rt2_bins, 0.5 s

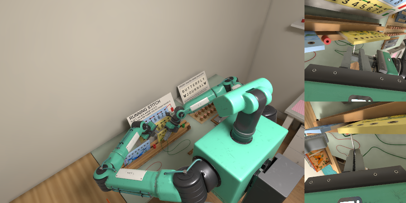R 529 -42 142, 0 62 -78, 0 -78 -62, 3. L 578 1 185, 0 -62 -79, 0 -79 62, 18. Base. Camera -138 554 1279, 60 -45 -66, -63 -77 -5

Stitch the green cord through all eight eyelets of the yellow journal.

0 151 128 127 128 128 128 255 146 103 96 128 129 129 214 128 128 128
